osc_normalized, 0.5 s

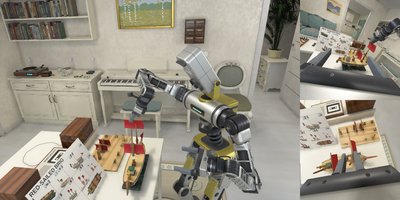R 426 -217 1105, 40 -35 -85, -60 -80 5, 23. L 374 218 1103, 62 -78 -7, -77 -62 13, 110. Base. Camera 808 814 1725, -40 -81 -42, -89 46 -4

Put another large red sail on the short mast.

[-0.089, 0.108, -0.080, 0.023, -0.022, 0.000, 1.00, 0.000, 0.000, 0.000, 0.000, 0.000, 0.000, -1.00, 0.000, 0.000, 0.000]
